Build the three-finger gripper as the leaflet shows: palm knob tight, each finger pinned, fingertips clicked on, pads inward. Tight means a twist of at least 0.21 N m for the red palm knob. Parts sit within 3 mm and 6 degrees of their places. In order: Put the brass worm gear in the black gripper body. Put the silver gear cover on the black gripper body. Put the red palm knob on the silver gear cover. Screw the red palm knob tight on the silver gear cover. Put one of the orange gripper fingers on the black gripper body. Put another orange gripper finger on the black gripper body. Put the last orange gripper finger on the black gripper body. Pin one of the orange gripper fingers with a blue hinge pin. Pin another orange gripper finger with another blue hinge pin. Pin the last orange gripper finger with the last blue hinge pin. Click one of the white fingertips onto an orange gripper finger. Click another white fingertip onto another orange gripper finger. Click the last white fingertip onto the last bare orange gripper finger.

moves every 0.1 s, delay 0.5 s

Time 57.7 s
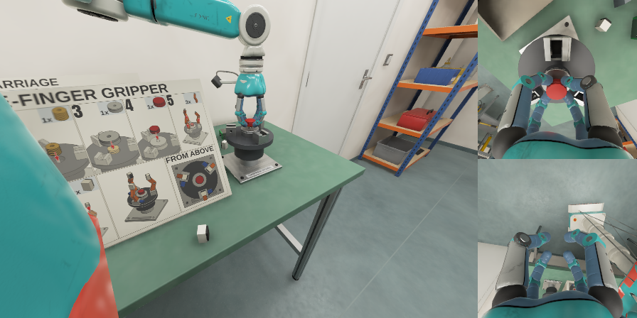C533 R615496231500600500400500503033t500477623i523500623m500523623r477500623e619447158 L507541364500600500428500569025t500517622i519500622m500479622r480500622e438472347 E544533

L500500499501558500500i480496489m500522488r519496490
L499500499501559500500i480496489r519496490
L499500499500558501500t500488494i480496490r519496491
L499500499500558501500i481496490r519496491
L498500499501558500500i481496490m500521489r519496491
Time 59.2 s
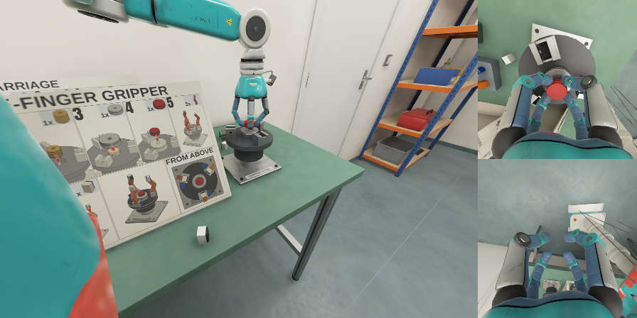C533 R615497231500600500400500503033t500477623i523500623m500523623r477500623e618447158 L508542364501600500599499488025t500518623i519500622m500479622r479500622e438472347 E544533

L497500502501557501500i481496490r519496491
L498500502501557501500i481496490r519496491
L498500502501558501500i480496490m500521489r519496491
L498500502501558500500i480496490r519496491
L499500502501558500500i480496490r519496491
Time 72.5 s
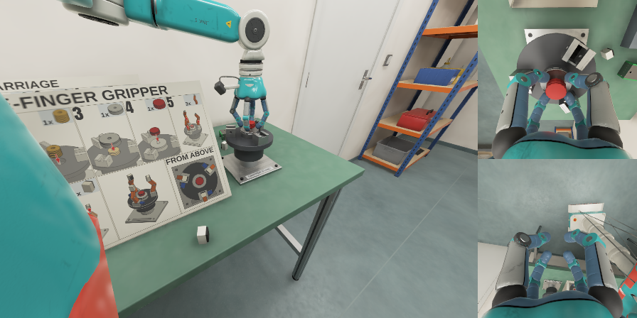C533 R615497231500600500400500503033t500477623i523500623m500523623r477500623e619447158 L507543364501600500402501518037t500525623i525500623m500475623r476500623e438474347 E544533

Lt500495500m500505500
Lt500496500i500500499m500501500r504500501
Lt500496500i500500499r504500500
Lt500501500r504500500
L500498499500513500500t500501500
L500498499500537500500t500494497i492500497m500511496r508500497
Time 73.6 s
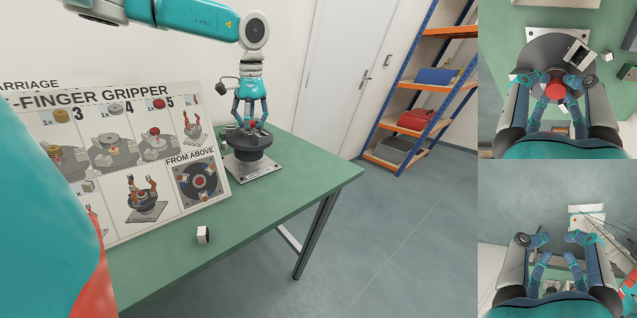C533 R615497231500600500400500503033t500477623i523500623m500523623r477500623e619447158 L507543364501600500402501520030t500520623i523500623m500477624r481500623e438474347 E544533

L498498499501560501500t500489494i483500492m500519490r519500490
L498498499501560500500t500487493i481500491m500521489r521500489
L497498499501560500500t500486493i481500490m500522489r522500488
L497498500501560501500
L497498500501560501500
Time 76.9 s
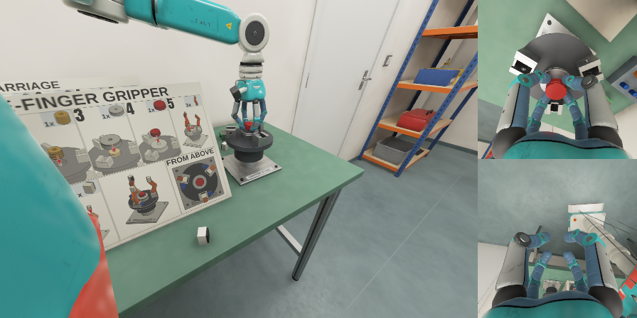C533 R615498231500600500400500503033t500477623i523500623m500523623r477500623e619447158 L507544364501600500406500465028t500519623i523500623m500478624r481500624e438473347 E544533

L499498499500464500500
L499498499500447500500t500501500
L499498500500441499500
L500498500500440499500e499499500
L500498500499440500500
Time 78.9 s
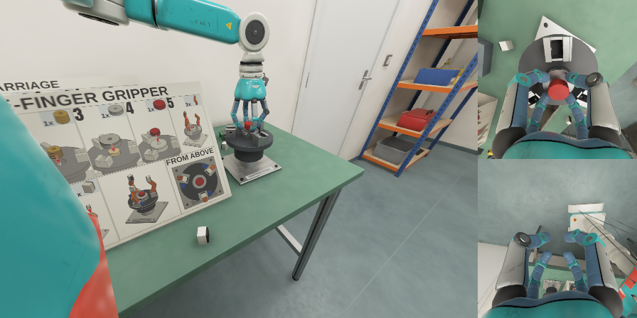C533 R615498231500600500400500503033t500477623i523500623m500523623r477500623e619447158 L507544364501600500594499535037t500525623i525500623m500475623r475500623e438474347 E544533

L499498499499440500500
L499498499499440500500
L499498500499440500500
L500498499499440500500
L500498499500440500500
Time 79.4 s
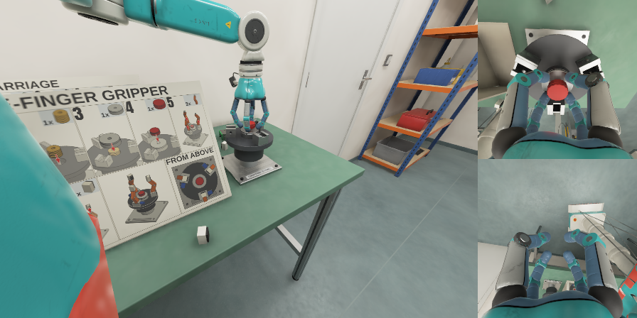C533 R615497231500600500400500503033t500477623i523500623m500523623r477500623e619447158 L507543364501600500510500600037t500525623i525500623m500475623r475500623e438473347 E544533

L499498500500454500500
L499498500500477499500
hold
L499499499500500500500
hold
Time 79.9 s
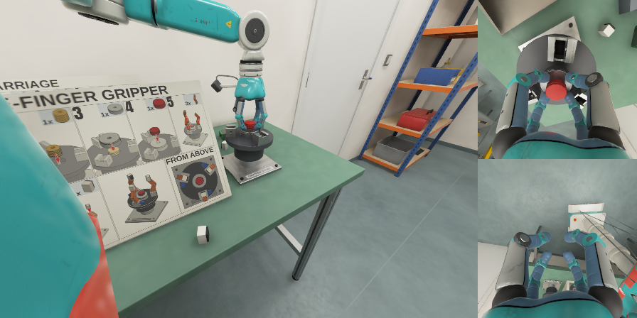C533 R615497231500600500400500503033t500477623i523500623m500523623r477500623e619447158 L507543364501600500415501553037t500525623i525500623m500475623r475500623e438474347 E544533

L500498499
Lt500496500i496500500m500505500r505500500
Lt500495500m500506500r506500500
Lt500495500i496500500
Lt500495500i495500500m500501499r506500499
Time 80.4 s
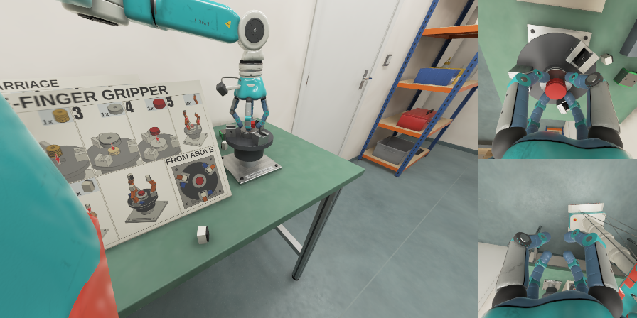C533 R615497231500600500400500503033t500477623i523500623m500523623r477500623e619447158 L507543364501600500401501513037t500525623i525500623m500475623r475500623e438474347 E544533

Lt500499500i501500500r506500500
Lt500497498i496500498m500507497r505500498
Lt500492496i488500494m500516494r512500494
Lt500489494i483500492m500519492r516500491
L499498499500504500500t500490495i484500493r515500492
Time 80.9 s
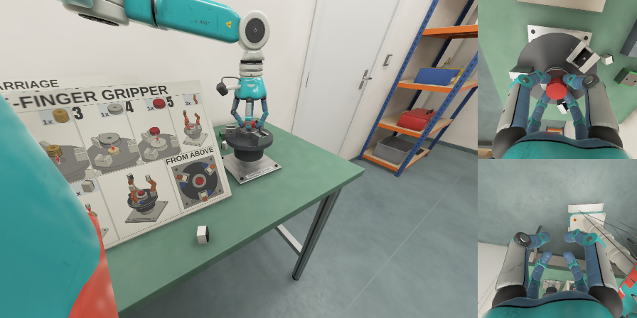C533 R615497231500600500400500503033t500477623i523500623m500523623r477500623e619447158 L507543364501600500401501513029t500520624i522500624m500478624r480500624e438474347 E544533

L499498499500525500500m500517493r514500493
L499498499501547500500
L499498499501557500500t500490496
L498498499501559500500m500517492r515500492e500497500
L498498500501560501500t500489495i484500492m500519491r517500491
L498498500501560501500t500488494i482500491m500521490r519500490
L498498500501560500500t500486493i480500490m500523488r521500488
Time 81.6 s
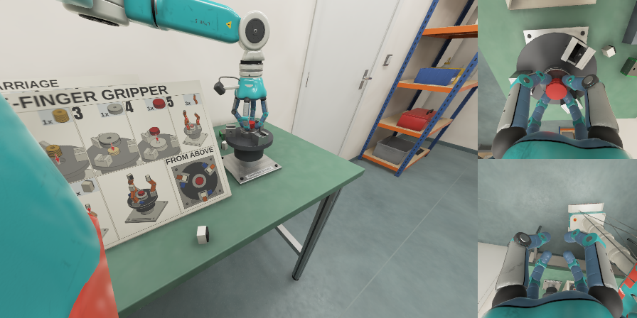C533 R615497231500600500400500503033t500477623i523500623m500523623r477500623e618447158 L507543364501600500407501537026t500519622i521500622m500479623r482500623e438474347 E544533

L498498500501560500500
L498498500501560501500
L498498500501560501500
L498498501501560500500
L498498501501560500500
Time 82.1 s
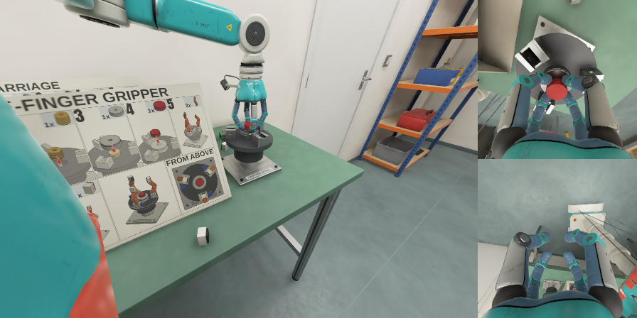C533 R615498231500600500400500503033t500477623i523500623m500523623r477500623e619448158 L508544364501600500492500600026t500519623i520500622m500480623r482500623e438475347 E544533

L498498501501560500500
L498498501501560500500
L498498501501560500500e501495501
L498498501501560500500
L498498501501560500500
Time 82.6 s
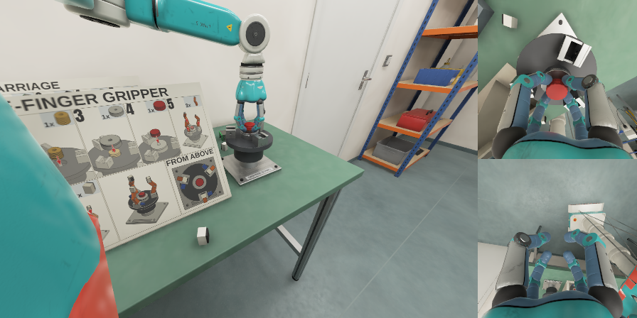C533 R615498231500600500400500503033t500477623i523500623m500523623r477500623e619448158 L508544363501600500586499551026t500519623i520500622m500480623r482500623e438475347 E544533

L499498502501560500500
L499498501501560500500
L499498501501560500500m500521489r521500489
L499498501501560500500
L499498501501560500500
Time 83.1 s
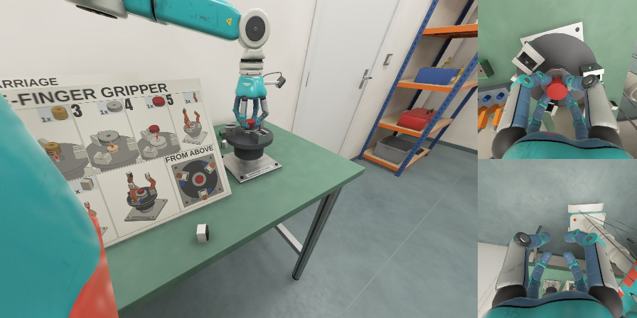C533 R614496231500600500400500503033t500477623i523500623m500523623r477500623e618447158 L507542363501600500584499445026t500519623i520500622m500480623r482500623e438471348 E544533

L500498501501560500500
L500498501501560500500e501497500
L500498500501560500500
L500498500501556500500
L499498500500535500500
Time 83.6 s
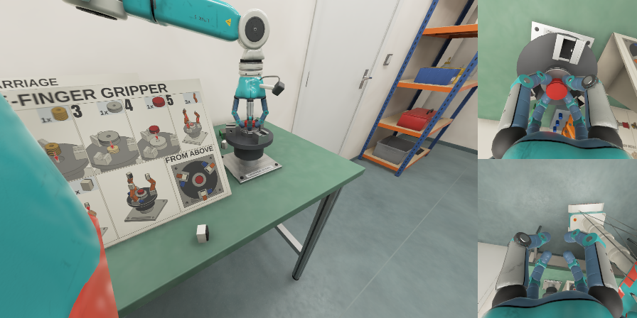C533 R615496231500600500400500503033t500477623i523500623m500523623r477500623e618447158 L507543363501600500488500401026t500519623i520500622m500480623r482500623e438472347 E544533

L499498500500513500500
hold
hold
Lt500489495i484500493m501517493r515500493
Lt500496499i494500498m500506498r505500498
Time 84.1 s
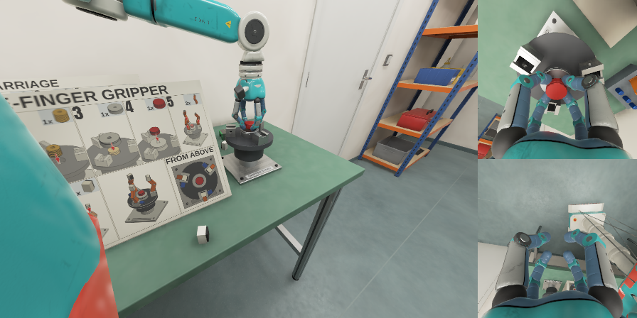C533 R615497231500600500400500503033t500477623i523500623m500523623r477500623e619447158 L507543364501600500408501461026t500519623i521500622m500480623r482500623e438472347 E544533

Lt500501500i501500500m500499500r499500500
Lt500502500i502500500m500498500r498500500
Lt500503500i503500500m500497500r497500500
Lt500503500r497500500
Li502500500
hold
L500498499t500501500i500500499r497500500
Lt500501500i499500500m500499500
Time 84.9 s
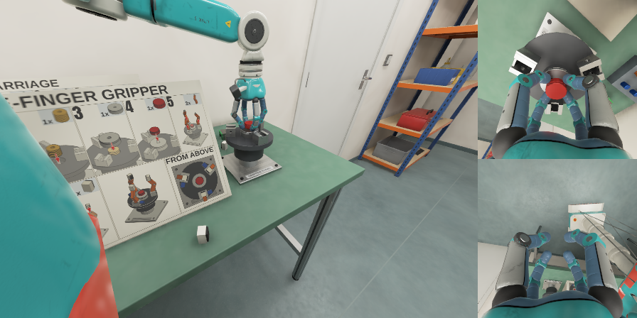C533 R615497231500600500400500503033t500477623i523500623m500523623r477500623e619447158 L507543364501600500406501465030t500521623i523500623m500477624r480500623e438472347 E544533

L500498499500496500500t500501500i500500501
L500498499500476500500t500501500i500500501
L499498499500455500500
L499498499499445500500
L499498499499443499500
L500498499499442499500
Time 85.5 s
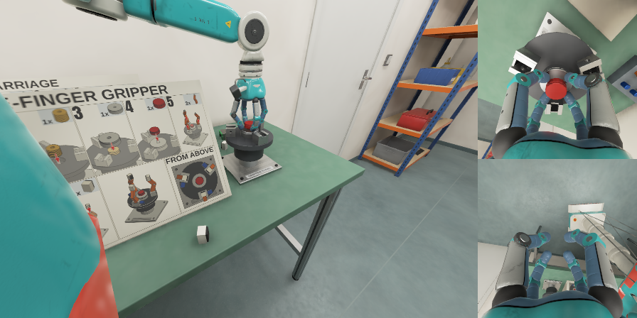C533 R615497231500600500400500503033t500477623i523500623m500523623r477500623e619447158 L507543364501600500407501464035t500524623i525500623m500475624r476500623e438472347 E544533

L499498500500442500500e500497500
L499499500500442500500
L500498499499442500500
L500498499499442499500
L499498500500443499500
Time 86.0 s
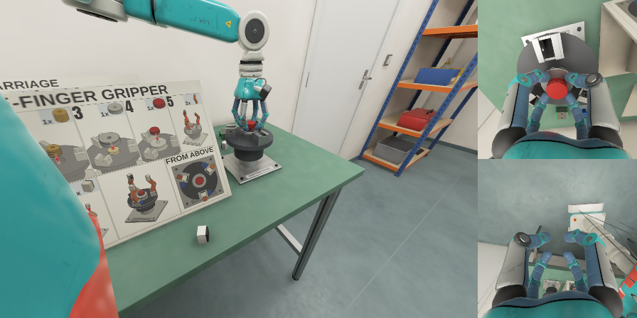C533 R615497231500600500400500503033t500477623i523500623m500523623r477500623e619447158 L507543364501600500457501410037t500525623i525500624m500475624r475500623e438473347 E544533

L499498500500443500500
L499498499499442500500
L499499499499442500500
L499499499500442500500
L500498499500442500500e501499500
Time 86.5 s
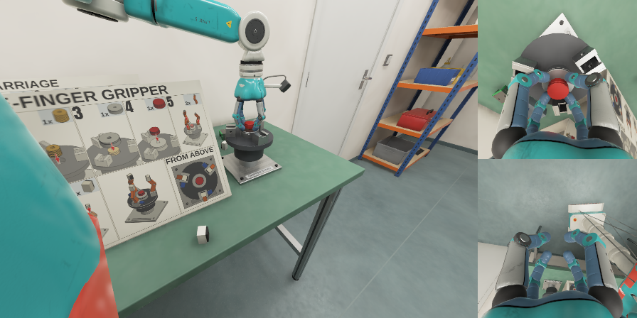C533 R615497231500600500400500503033t500477623i523500623m500523623r477500623e619447158 L507543364501600500567499426037t500525623i525500624m500475624r475500623e438473347 E544533

L500498499500442499500m500500499
L500498500500442499500i501500500
L499498500499442500500
L500498500499443500500
L500498499500443500500e500498500
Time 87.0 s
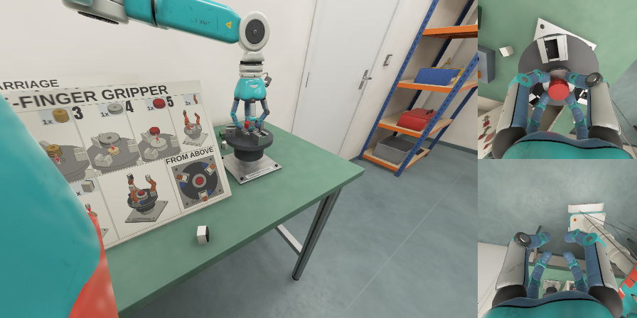C533 R615497231500600500400500503033t500477623i523500623m500523623r477500623e619447158 L507543364500600500597500524037t500525623i525500623m500474624r475500623e438473347 E544533

L499498499500442500500
L499498500499442499500
L499498500499442499500
L499498500500446500500
L499499499500466500500
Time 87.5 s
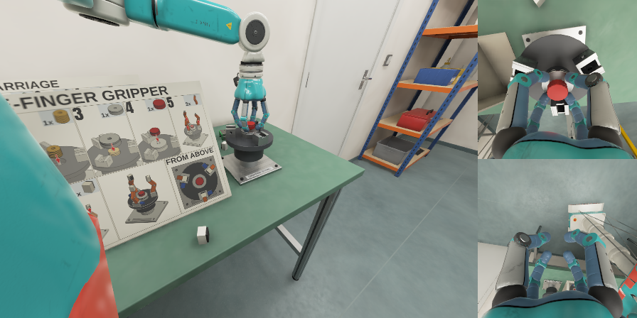C533 R615497231500600500400500503033t500477623i523500623m500523623r477500623e619447158 L507544364501600500525500597037t500525623i525500623m500475623r475500623e438474347 E544533

L500499499
L500498499500498500500
hold
hold
Lt500496500i495500500m500503500r504500500
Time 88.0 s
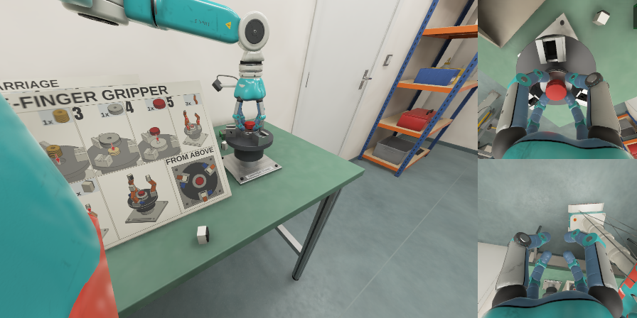C533 R615497231500600500400500503033t500477623i523500623m500523623r477500623e619447158 L507543364501600500431500573037t500525623i525500623m500475623r475500623e438474347 E544533

Lt500495500m500504500r505500500
L499498500t500495500i494500500
Lt500495500i494500500m500504500r505500500
Lt500499500i499500500m500499500r505500500
Lt500496498i494500497m500505498r506500498
Lt500491495i486500493m500514494r513500493
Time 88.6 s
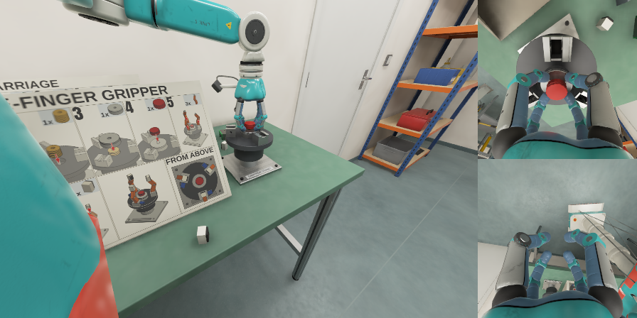C533 R615497231500600500400500503033t500477623i523500623m500523623r477500623e619447158 L507543364501600500428500569036t500524623i525500623m500475623r476500623e438474347 E544533

Lt500487494i480500490m500520491r518500490
L499498499500504500500t500490495i484500492m500515493r514500492
L499498499500522500500t500491496r514500494
L499498499500541500500m500514494
L499498499501551500500
L499498499501553500500
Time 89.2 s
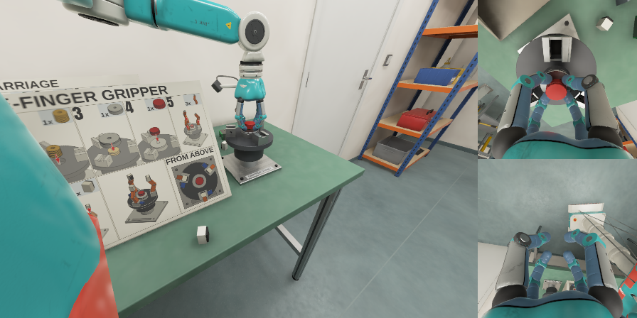C533 R615497231500600500400500503033t500477623i523500623m500523623r477500623e619447158 L507543364501600500428501569028t500519623i520500623m500478623r481500623e438474347 E544533

L499498499501553500500e500497500
L499498499501553501500t500490495i484500493m500515493r516500492
L498498499501553501500t500489494i482500491m500517492r518500490
L498498500500553500500t500487494i480500490m500519491r520500489
L498498500500553500500t500486493i479500489m500520490
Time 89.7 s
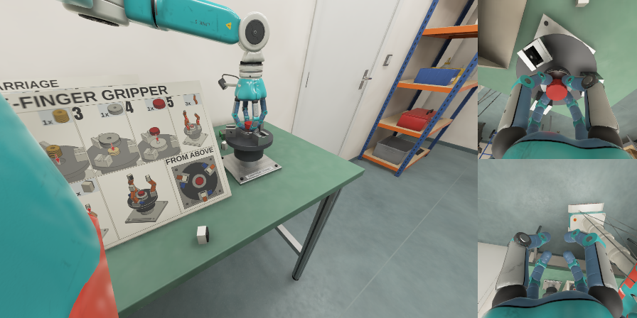C533 R615497231500600500400500503033t500477623i523500623m500523623r477500623e619447158 L507544364501600500481500598027t500519623i519500623m500478622r481500623e438474347 E544533

L498498500501553500500
L498498500501553500500r520500489
L497498500501553501500
L497498500501552501500
L497498501501553500500
